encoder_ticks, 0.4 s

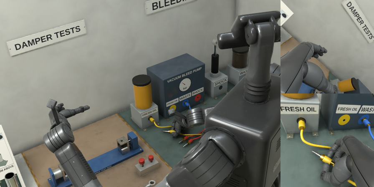R joints 17 44 -45 94 0 -59 114, 485 -308 -1, 36 27 -90, 60 -80 0, 6, tips 17 32 107, 18 62 108, 7 44 74, -10 40 66, -22 39 60. L joints 39 25 -9 94 68 -61 66, 589 141 387, 14 -97 -17, -96 -18 21, 96, tips 15 12 123, 21 -106 124, 4 -106 125, -13 -107 122, -28 -104 102. Torso joints 395. Base. Camera -305 806 1124, 55 -63 -54, -79 -61 -8
2240,2550,1535,3123,2049,1379,3349,6,17,32,107,18,62,108,7,44,74,-10,40,66,-22,39,60,2486,2331,1947,3122,2818,1353,2794,96,15,12,123,21,-106,124,4,-106,125,-13,-107,122,-28,-104,102,395,0,0,2048

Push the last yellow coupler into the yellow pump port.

2240,2550,1535,3122,2050,1379,3349,0,21,55,93,23,39,93,7,44,71,-10,40,63,-21,39,57,2486,2331,1947,3122,2818,1353,2794,96,15,12,123,21,-106,124,4,-106,125,-13,-107,122,-28,-104,102,395,0,0,2048
